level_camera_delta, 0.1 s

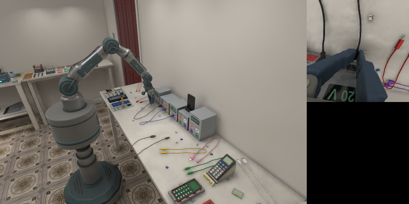R -53 738 1387, 10 99 9, -46 -3 89, 7. Base. Camera 776, -2 47 88, 100 5 0

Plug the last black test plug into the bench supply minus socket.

R506499503500500500499 B500500500
